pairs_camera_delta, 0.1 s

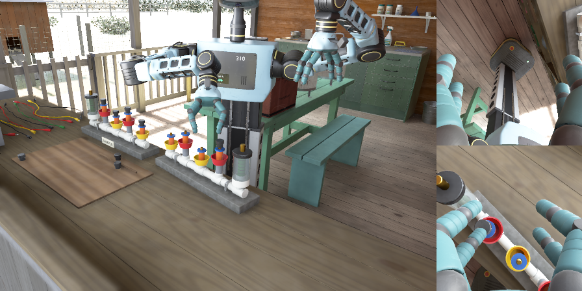R -34 -55 1019, -1 96 -30, -100 -2 -2, 58, tips 19 -37 131, 19 37 131, -19 37 131, -19 -37 131. L 307 -208 1020, -3 92 40, -93 13 -36, 112, tips 19 66 131, 19 -66 131, -19 -66 131, -19 66 131. Base. Camera 1465, 3 -92 -40

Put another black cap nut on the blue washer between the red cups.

R: position x=-74 y=-8 z=+16 rotation rx=-0.1 ry=+5.9 rz=+2.6 grip=+1 thumb thumb_x=+0 thumb_y=+0 thumb_z=+0 index index_x=+0 index_y=+0 index_z=+0 middle middle_x=+0 middle_y=+0 middle_z=+0 ring ring_x=+0 ring_y=+0 ring_z=+0 | L: position x=-1 y=+0 z=+0 rotation rx=+0.0 ry=+0.0 rz=-0.1 | base forward=+0 left=+0 turn_left=+0.0
